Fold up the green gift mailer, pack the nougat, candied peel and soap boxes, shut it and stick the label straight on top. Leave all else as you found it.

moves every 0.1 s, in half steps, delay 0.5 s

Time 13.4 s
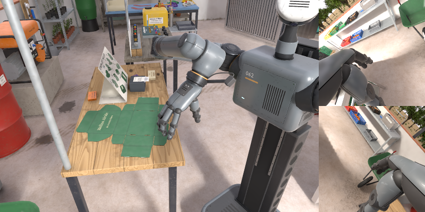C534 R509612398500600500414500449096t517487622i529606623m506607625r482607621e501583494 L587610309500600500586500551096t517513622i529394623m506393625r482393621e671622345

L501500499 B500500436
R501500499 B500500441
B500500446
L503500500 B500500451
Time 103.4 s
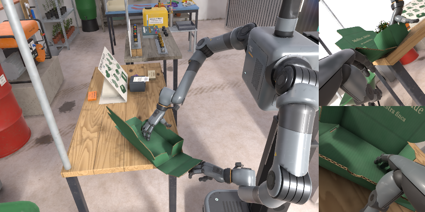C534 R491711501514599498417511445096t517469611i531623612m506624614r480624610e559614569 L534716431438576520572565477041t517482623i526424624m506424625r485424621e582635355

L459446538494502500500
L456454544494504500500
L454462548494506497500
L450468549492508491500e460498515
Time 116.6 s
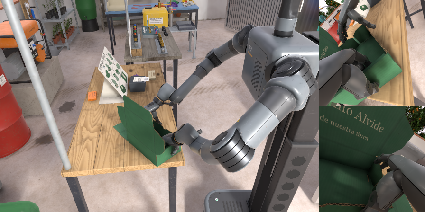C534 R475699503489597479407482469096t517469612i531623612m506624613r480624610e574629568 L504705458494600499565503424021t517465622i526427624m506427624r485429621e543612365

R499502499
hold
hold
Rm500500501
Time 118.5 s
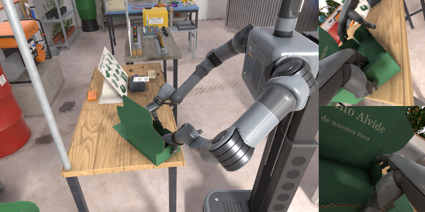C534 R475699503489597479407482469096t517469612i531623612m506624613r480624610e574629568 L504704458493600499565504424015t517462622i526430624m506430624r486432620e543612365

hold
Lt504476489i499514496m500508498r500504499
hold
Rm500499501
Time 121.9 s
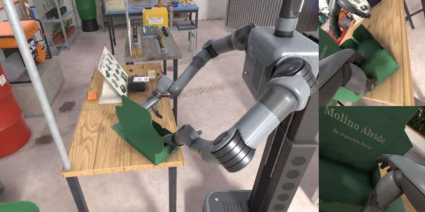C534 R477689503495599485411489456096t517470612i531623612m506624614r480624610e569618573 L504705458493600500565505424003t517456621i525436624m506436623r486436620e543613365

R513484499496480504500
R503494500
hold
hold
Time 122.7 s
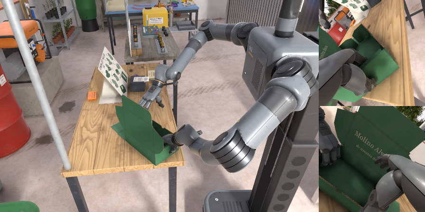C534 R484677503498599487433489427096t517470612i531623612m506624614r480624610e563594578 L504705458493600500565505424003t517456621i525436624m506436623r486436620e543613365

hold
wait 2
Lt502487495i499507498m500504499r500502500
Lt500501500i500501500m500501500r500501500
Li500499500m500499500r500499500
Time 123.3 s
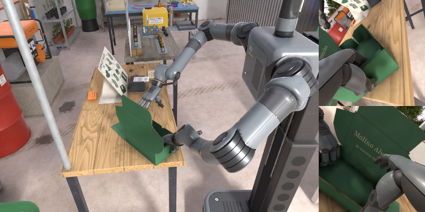C534 R483677503499599487433490427096t517470612i531623612m506624614r480624610e563594578 L504705458493600500565505424003t517456621i525436624m506436623r486436620e543613365

Lt500501500i500498500m500498500r500498500
Lt500501500i500498500m500498500r500497500
R501500499 Lt500502500i500498500m500497500r500497500
Lt500516501i501492500m500492500r499492500
Lt500518502i501491501r499494500
Lm500495501r500497500
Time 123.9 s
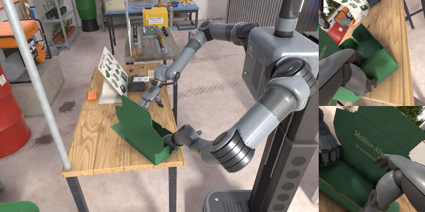C534 R483677504499599487433490427096t517470612i531623612m506624614r480624610e562594578 L504706458493600500565504424006t516458622i525435624m506435624r486436621e543614366

Lt500507501i500499501m500500501
Li500502500m500502500
Li500504500
L500498500
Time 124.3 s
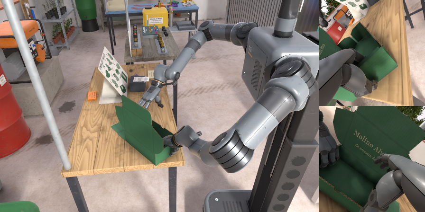C534 R483677504499599487433490427096t517470612i531623612m506624614r480624610e562594578 L504707458494600499565504424016t516463622i526430624m506430624r485431621e543614366

L501492499i500502500m500501500
L503482497
L503474497
L501476499
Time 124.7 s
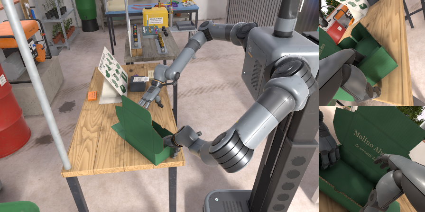C534 R483677504499599487433490427096t517470612i531623612m506624614r480624610e562594578 L504708458494600499565504424034t516477624i526425625m506427625r485428621e544614366

hold
hold
hold
L491464508508496503500
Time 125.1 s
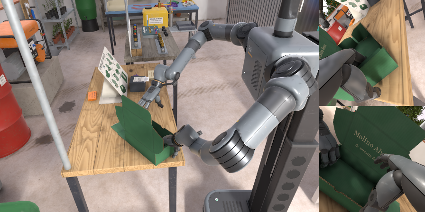C534 R483677503499599487433490427096t517470612i531623612m506624614r480624610e562594578 L504706457493600499565504424033t516477624i526428625m506428624r485428621e543613365

L481430518518492508500
L478428520519492509500e511490482
L479446522515492508500
L479472522511492506500
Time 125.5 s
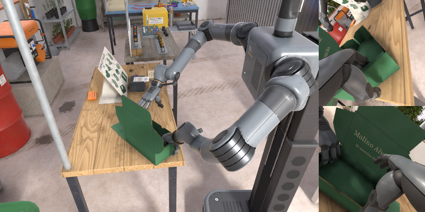C534 R483677503499599487433490427096t517470612i531623612m506624614r480624610e562594578 L505703457494600499565504424033t516477624i526428625m506429624r485428621e543611364

L484498518508494503500
L490512510506498503500
L497516503t500501500
L501518499
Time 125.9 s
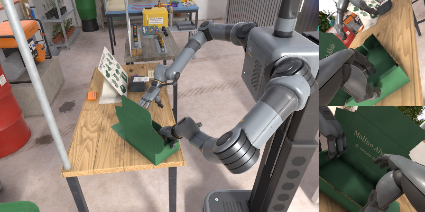C534 R483677503499599487433490427096t517470612i531623612m506624614r480624610e562594578 L501690461488599510568515428033t516477624i526428625m506429624r485428621e545609361

L501520499
L501516499t500504500
hold
Lt501503500
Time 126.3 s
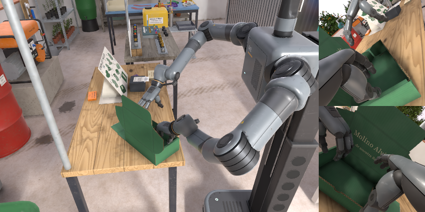C534 R483677504499599487433490427096t517470612i531623612m506624614r480624610e562594578 L498689464485598514570520431032t516477624i526428625m506429624r485428621e546612362

hold
hold
hold
L500482500497504497500t500499501i500503500m500501501r500501500
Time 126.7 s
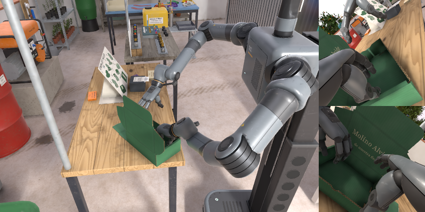C534 R483677503499599487433490427096t517470612i531623612m506624614r480624610e562594578 L498692464485598514570521431032t516477623i526428625m506429624r485428621e547615362

L501466499495508494500t500496500i499506500m500504500r500504500
L505464493493508493500t500495500m500505500
L512476486490504490500t499494500i499506500m500505500r500504500
L518486481488502490500i499506500m500505500r500504500
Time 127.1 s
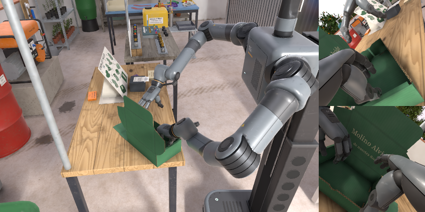C534 R483677503499599487433490427096t517470612i531623612m506624614r480624610e562594578 L498693464485598514570521431034t517479623i526428625m506429624r485428621e547615362

L522496477486502488500t500496500i499506500m500505500r500504500
L519502477486500488500t500495500i499506500m500505500r500504500
L518506481488500490500t500495500i499506500m500505500r500504500
L510504488t500495500i499507500m500505500r500504500
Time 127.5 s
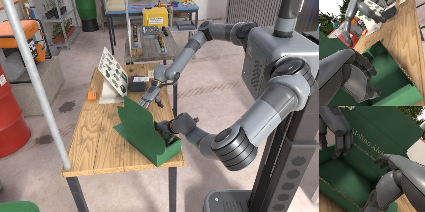C534 R483677504499599487433490427096t517470612i531623612m506624614r480624610e562594578 L499687463490599511567515428025t517475624i525434625m506433625r485431621e543608362

Lt500495500i499507500m500505500r500504500
Lt500494500m500505500r500504500
L500502500t500494500i500503499m500505500r500504500
L500512500t500494500m500504500r500504500e495502507
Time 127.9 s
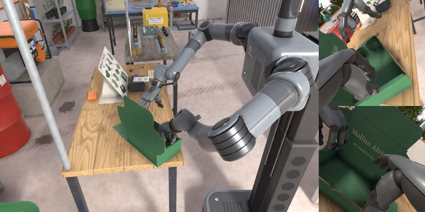C534 R483677503499599487433490427096t517470612i531623612m506624614r480624610e562594578 L503686458498600502568503426013t517469624i525441625m506439625r486436621e540599361

L501522501t500496499i500502499m500501500r501506500e495510510
L500524500t502486495i499508497m500504498e500516506
L500522500t502486495m500504498e503518503
L500518500t501492497i500506498m500502499
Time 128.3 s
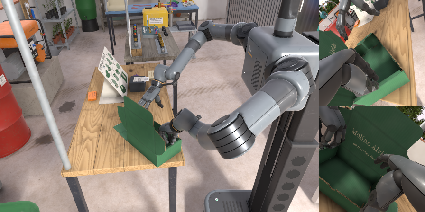C534 R483677503499599487433490427096t517470612i531623612m506624614r480624610e562594578 L504686457500600500568500426000t517463624i524448625m506445625r486441621e540597362

L501522499t501495498i499508497r500505500
hold
L500522497
hold
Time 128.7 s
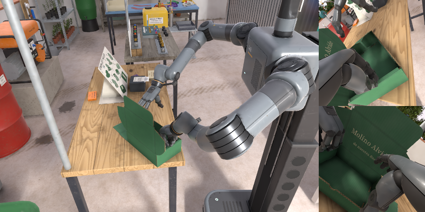C534 R483677504499599487433490427096t517470612i531623612m506624614r480624610e562594578 L504691457500600500568500426000t516458623i524449625m506448624r487448621e539599363

hold
hold
Rt500501501i500498502m500499500
Rt500506505i499493507m500495504r500498502
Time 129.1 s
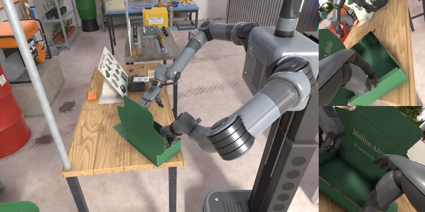C534 R483677503499599487433490427096t517470612i531623612m506624614r480624610e562594578 L504691458499600500567501426000t516459623i524450625m506449624r487451621e540600363

Rt500512508i499487509m500489507r501492506
Rt500515507i498486508m500490507r501488508
Rt500511505i499490505m500488507r501492506
Rr501491505
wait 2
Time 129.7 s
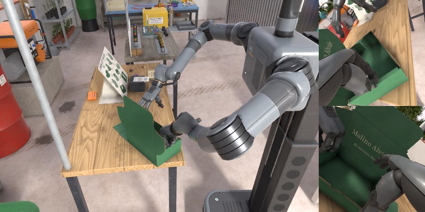C534 R483677503499599487433490427096t517472614i531621615m506623615r480623611e562594578 L504691458499600500567501426000t516459623i524450625m506449624r487452621e539600363

R484502506486500497500t499503501i500497501m500497500r500495501e499504499 L502498496500496497500t502495498i500506498
R474500513472500496500t499508502i499492501m500492500r501491500e507528499 L501476499500494497500t501500499i500499500m500496500r500496500
R477498516468500497500t499511502i499488501m500488500r501488500e521546502 L498468510503484497500t501511500i501488501m500488501r499489500
R494496520469500499500t500512501i499490500m500488500r501488500e528548504 L499472517504474499500t500517500i502481500m500485500r498479501
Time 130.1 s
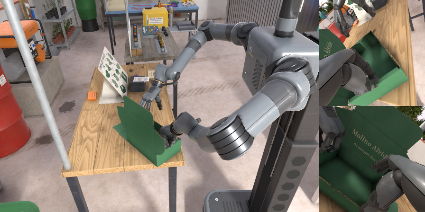C534 R483677503499599487433490427096t517487622i529606623m506608624r482610620e562594578 L504691458499600500567501426000t516459623i524450625m506449624r487452621e539600363

R517494528477500505500t500511500m500488500r501488500e539528513 L503482521506466497500t500516501i502482500m500487500r499484500
R537494534487500507500t500509500i499494499m500488500r501488500e550506522 L502488523506462497500m500491500
R550496536494500508500t500510499i499491499m500488500r501488500e557492526 L502494523506462497500t501503501r500495500
R555496539495500510500t500510500i499491500m500489500r501489500 L502494523504462499500t501500500i500499500r500497500
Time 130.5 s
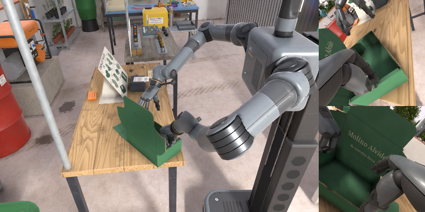C534 R480677505501597474432481429091t517492623i528598626m506601625r483601621e564599578 L504688458500600500570500429000t516461623i524449625m506447624r487450621e539598363

R556496540497502511500t500510500i499490500m500495500r500495500 L502494523504460499500
R558496539498502510500t500503500i500495500m500496500r500497500 L502494523506460497500
R558496539497500508500t500502500i500496500 L500494524506462497500e493530534
R558496539495500510500m500499500 L500496524506462497500e492528535
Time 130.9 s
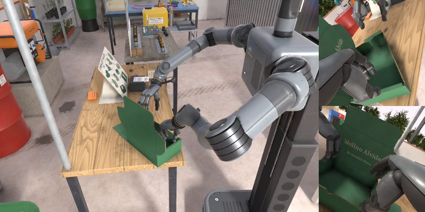C534 R483676510498592461433470432067t517505624i527589625m506587625r484587621e571602581 L504685462502600504584501446029t516477624i526430625m506432624r486432621e539602364

R557496538495500510500t501510499i499493499m500497499 L502498523504462499500e494532538
R555498539498500510500t500501500i500499500m500499500e575504504 L502502523504462499500e497534541
R554500540498502510500t500499500i500501500e582520498 L502504523504462499500
R551506543500504508500t499497500m500501500e578522493 L502506523506460500500
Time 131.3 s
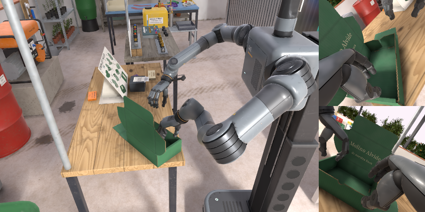C534 R495675518490591459435463434045t517516624i526577625m506578625r485577621e585599586 L504683467502600509596501473031t517477624i526429625m506430624r485429621e539610369

R541516547504506507500t500499500m500501500e570524490 L502508523504460502500
R532528549507510505500i500501500e557522488 L502510523503462500500
R525534551510512505500 L501508521504462499500
R522536550510514505500 L501508521506462500500
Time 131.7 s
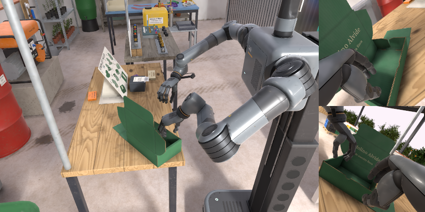C534 R508674528482589457438456435038t517520624i526574625m506575624r485576621e605598588 L505683473500599514600499505031t517477624i526429625m506430624r485429621e538618380

R522538550511514503500 L502512520506464500500
R524536549511512503500 L504520519504466499500
R516522532508508503500 L501538516503474500500e511522539
R505508512 L500558508501484501500e512518530
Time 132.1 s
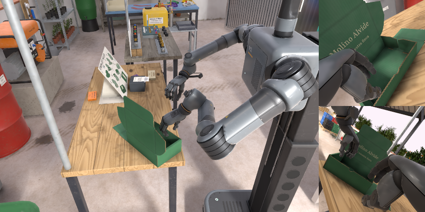C534 R517677538475589462436455437042t517518624i526576625m506576624r485576621e618602586 L505685478495599517594499534031t517477624i526429625m506430624r485429621e539626390

L497576503e516518520
L497584497e518520516
L499556499
L501520499
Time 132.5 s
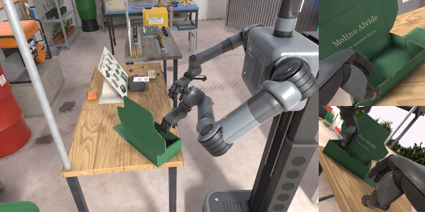C534 R521685549469591471432458440042t517518624i526576625m506576624r485576621e625604584 L505688482491598519582496557031t517477624i526429625m506430624r485429621e542632399

hold
hold
hold
hold
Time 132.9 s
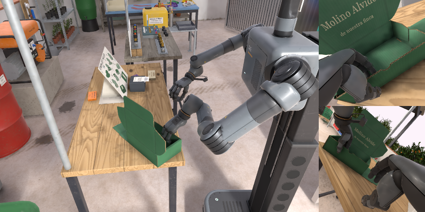C534 R521686550469591472432458440042t517518624i526576625m506576624r485576621e625604584 L504703482490598518579497561031t517477624i526429625m506430624r485429621e544635403

R501498499
hold
R501498499
hold
hold
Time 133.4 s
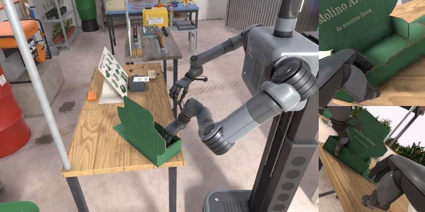C534 R521686550469591472432458440042t517518624i526576625m506576624r485576621e625604584 L505705482490598518579497561031t517477624i526429625m506430624r485429621e545636403

L501500499500498500500t500498500i500503500m500502500r500502500
L504500496t500495500i499506500m500505500r500505500
Li499506500r500505500
Lt500496500i499506500m500505500r500505500
Lt500496500i499506500m500505500r500505500
Lt500496500i499506500m500505500r500505500
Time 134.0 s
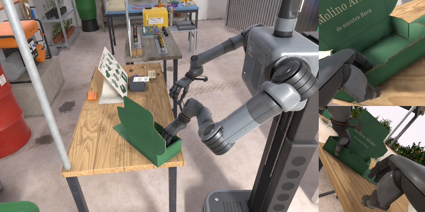C534 R522685550469591472432458440042t517518624i526576625m506576624r485576621e625604584 L505705482490598518579497561031t517477624i526429625m506430624r485429621e545636403

Lt500496500i499507499m500505500r500505500
Lt500496500i499507499m500505500r500505500
Lt500496500i499506500m500505500r500505500
Lt499496500i500504500m500505500r500506500
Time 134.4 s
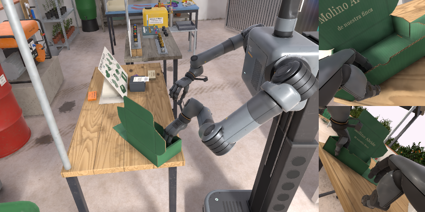C534 R522685550469591472432458440042t517518624i526576625m506576624r485576621e625604584 L505705482489598518579497561020t517472624i525436625m506435624r486435621e545636403

L503500500500508500500t499496500i500499500m500505500r500506500
L504500499500516500500m500505500
L504498496500522500500t501489496i499509497m500502498r500506500
L506498495501524499500t503478490i499518493m500504496
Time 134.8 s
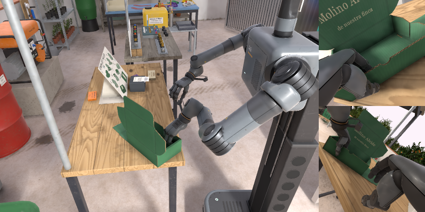C534 R522685550469591472432458440042t517518624i526576625m506576624r485576621e625604584 L505705482490598518579497561008t517467624i524444624m506441625r486441621e545636403

L506498495501526499500t504470485i498522490m500507495
L506498497500528500500r500505498e486480473
L506498497500530500500i498522490r501506497
L506500495500532500500
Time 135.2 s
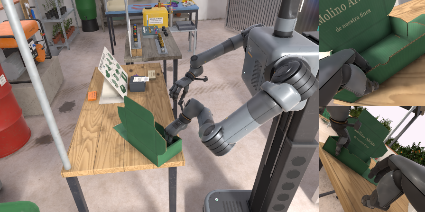C534 R522685550469591472432458440042t517518624i526576625m506576624r485576621e625604584 L506705482491598519582497557001t517464624i524445625m506447625r487448621e545635401

L506500495500534500500m500505498
L506500495500534500500
L507500496501534499500e488472473
L506500495501534499500
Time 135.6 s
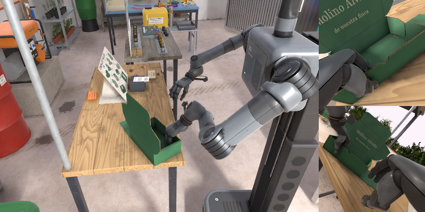C534 R522685550469591472432458440042t517518624i526576625m506576624r485576621e625604584 L507705481495598520592497540000t517461623i524447625m506449623r487451622e543632395

L507500496500534500500
L507500496499534499500
L504500496499532499500
L504500496500530500500t505470485i498522489
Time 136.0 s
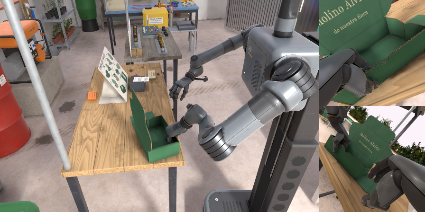C534 R522685550469591472432458440042t517518624i526576625m506576624r485576621e625604584 L508705480499598521599497517000t517462623i524447625m506449623r487452621e541628389

L506502497500528500500
L504502496501524499500e490478490
L504500496501522499500
L503500497500520500500
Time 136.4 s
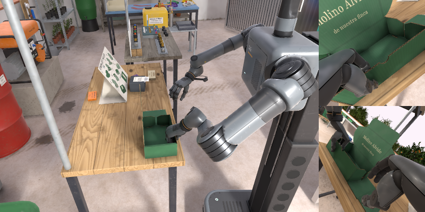C534 R522685550469591472432458440042t517518624i526576625m506576624r485576621e625604584 L510705479506598520599497488000t517462623i524447625m506449623r487452621e539622383

hold
hold
L501500499499504499500m500504498
R499504496 L501500499499510499500
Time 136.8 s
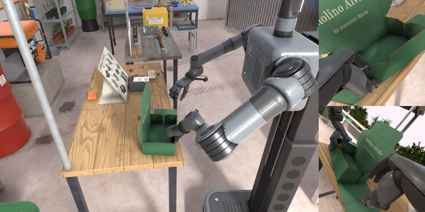C534 R522685550469591472432458440042t517518624i526576625m506576624r485576621e625604584 L511705479509598519596497471000t517462623i524447625m506449623r487452621e538619381

R489530480500504500500 L500500500500512500500
R480556461500506500500e470536497 L499500499500512500500
R475564458e462544494 L499500499500512500500
R473560462 L499502501500510500500
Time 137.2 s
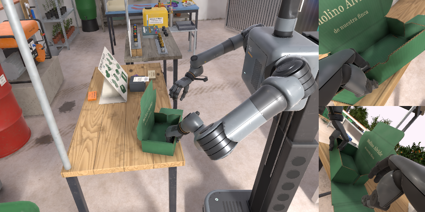C534 R522685550469591472432458440042t517518624i526576625m506576624r485576621e625604584 L511705478510598519593497463000t517462623i524447625m506449623r487452621e537617380

R476548462 L500504503
R479534462 L503506500m500503499
R479520460 L503508500499502499500
R484510463
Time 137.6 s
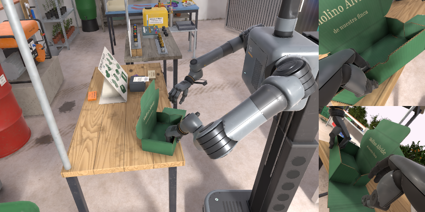C534 R519693544468591472430458442042t517518624i526576625m506576624r485576621e619610584 L512705478512598517589497455000t517462623i524447625m506449623r487453621e536615379

R507496507497500503500
R533486557494500508500e566516480
R552484583493500510500e582516474
R556486587491500511500e573514470
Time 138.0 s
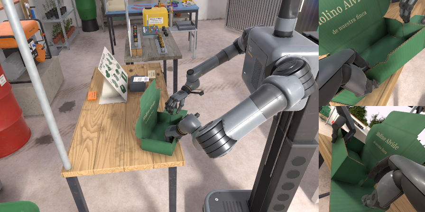C534 R514702537468591473431458442042t517518624i526576625m506576624r485576621e614617582 L511705478512598517588497452000t517462623i524447625m506449623r487453621e536615379

R562490582491500511500e565512470
R566494575492500512500e558508471
R569498572492502512500e554516464
R568498568494502511500e545522461 Li498523488m500502499
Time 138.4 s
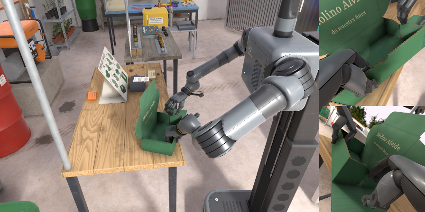C534 R515702537466589471432455443042t517518624i526576625m506576624r485576621e618619580 L511705478513598517587497452000t517462623i524447625m506449623r487453621e536615380

R545500543e528514474
R516500518499500501500e509506492
R501500504
hold
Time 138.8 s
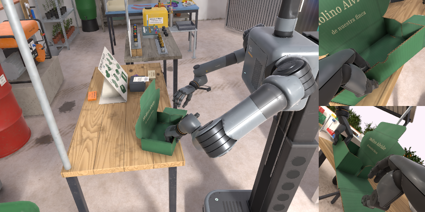C534 R528699554459584466436446445042t517518624i526576625m506576624r485576621e632622574 L511705478513598517587497452000t517462623i524447625m506449623r487453621e536615380

hold
hold
hold
hold
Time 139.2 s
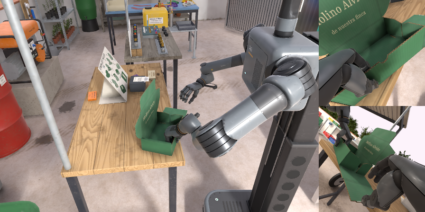C534 R538699563454581464438442448042t517518624i526576625m506576624r485576621e638625569 L511705478513598517588497452000t517462623i524447625m506449623r487453621e536615380

hold
R529534517497498503500
R554566532495498507500
R553584530495498507500e473544476
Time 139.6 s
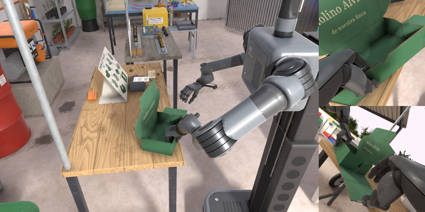C534 R538699563454581464438442448042t517518624i526576625m506576624r485576621e639625569 L511705478513598517587497452000t517462623i524447625m506449623r487453621e536615380

R533590518e453544484
R510598505499500501500e434550482
R490600493e419554480
R473592479e410548479
R460580469
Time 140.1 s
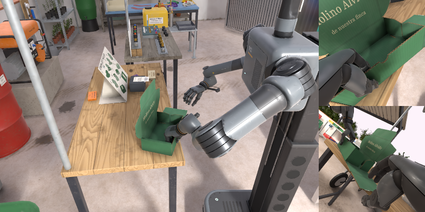C534 R545708567452579461440438449042t517518624i526576625m506576624r485576621e638629566 L511705478513598517588497452000t517462623i524447625m506449623r487453621e536615380

R451552461 Li498524488m500501500
R448520458
R460484469
R477454481
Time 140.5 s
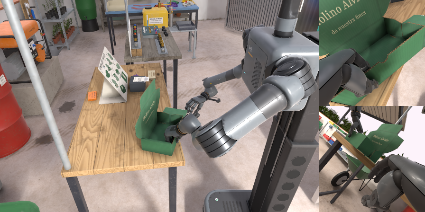C534 R546729567451577460442436449042t517518624i526576625m506576624r485576621e624640561 L511705478513598517587497452000t517462623i524447625m506449623r487453621e536615380

R492434491e569474518
R497426497
R497424497500498500500
R493424495501496501500
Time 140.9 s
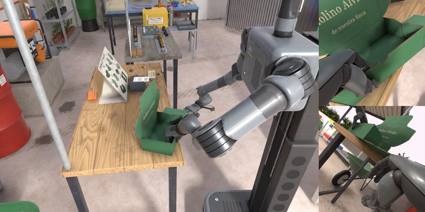C534 R536737558452578460442437449042t517518624i526576625m506576624r485576621e609646557 L511705478513598517587497452000t517462623i524447625m506449624r487453621e536615380

R492424494503494503500
R490426490503494503500e532462525
R488430478501494501500
R483432470501494501500
